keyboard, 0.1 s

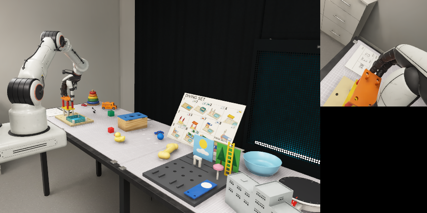R -660 427 1856, -8 100 -1, -69 -5 72, 91, tips 21 5 177, 34 117 178, 9 117 178, -14 61 79, -31 60 72. Base. Camera 587, 1 25 97, 100 -3 0

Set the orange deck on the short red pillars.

> x15
